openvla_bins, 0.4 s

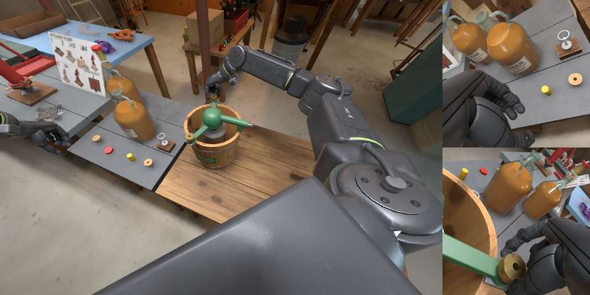R -34 -224 657, -2 55 83, -97 -21 11, 7, tips 0 25 105, 27 53 105, 5 37 58, -9 35 52, -18 34 47. L -491 0 454, 3 73 68, 1 68 -73, 23, tips 13 -21 105, 18 -56 106, 4 -57 106, -11 -57 103, -23 -59 92. Base. Camera 691, 0 -56 -83

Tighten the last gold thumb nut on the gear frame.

128 128 128 128 128 128 0 131 127 127 125 129 128 128 128 128 128 128 128 128 128 128 128 128 128 128 128 128 72 128 128 128 128 128 128 128 128 128 128 128 128 128 128 128 128 128 128
